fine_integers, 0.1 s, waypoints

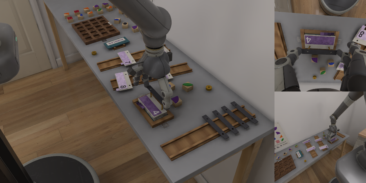R 581 -175 80, 0 1 -100, -13 99 1, 114, tips 0 -72 176, 30 95 176, 0 65 178, -30 96 176. Camera 297 -844 723, 23 72 -66, 93 -36 -7
58068,-17479,7982,2047,-31345,-235,11429,0,-7234,17579,3034,9472,17618,0,6525,17831,-3034,9587,17624

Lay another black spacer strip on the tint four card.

58038,-17517,6951,2055,-31243,-377,9904,0,-5781,17721,3034,9521,17648,0,4410,17843,-3034,9546,17643
